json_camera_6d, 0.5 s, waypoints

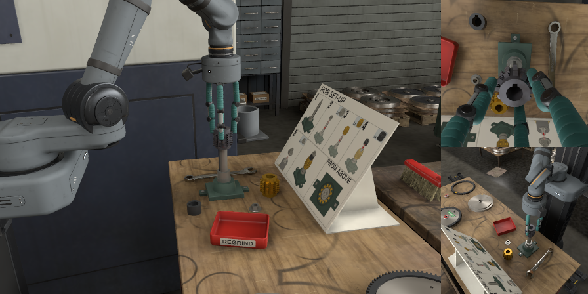R 6 -46 1088, 2 93 36, -81 -19 55, 51. Base. Camera 538, -2 -93 -36
{"arm": {"position": [0.006, -0.046, 1.088], "rotation": [-0.583, 0.306, -0.753, -0.812, -0.192, 0.551], "gripper": 0.051}, "base": [0.000, 0.000, 0.000]}

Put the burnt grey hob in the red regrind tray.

{"arm": {"position": [0.010, -0.079, 1.043], "rotation": [-0.584, 0.307, -0.752, -0.812, -0.192, 0.552], "gripper": 0.039}, "base": [0.000, 0.000, 0.000]}
